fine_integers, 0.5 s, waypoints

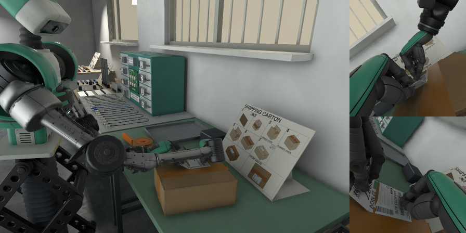R 593 -97 118, 12 41 -90, 21 88 43, 0, tips 13 46 122, 22 50 126, 4 51 125, -13 51 122, -27 53 109. L 497 -102 127, 77 2 -64, -64 -3 -77, 0, tips 15 -38 124, 21 -49 125, 4 -51 124, -12 -54 121, -27 -49 110. Base. Camera 282 -880 574, 23 92 -31, 97 -23 1
59314,-9682,11803,3650,29714,6720,0,1317,4592,12190,2172,5025,12554,357,5092,12523,-1275,5124,12154,-2717,5301,10915,49662,-10152,12707,-17332,16632,-7858,0,1454,-3822,12442,2134,-4882,12513,445,-5074,12371,-1219,-5439,12078,-2726,-4888,10952,0,0,0

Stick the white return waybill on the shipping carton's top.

59337,-9631,10871,3656,29775,6578,2,1875,7851,9968,2015,2981,11441,441,3982,11915,-1274,5146,12153,-2753,5329,10914,49608,-10174,12909,-17539,16844,-7642,0,1515,-4173,12342,2084,-4681,12463,388,-5023,12342,-1217,-5446,12076,-2706,-4864,10944,7,17,4
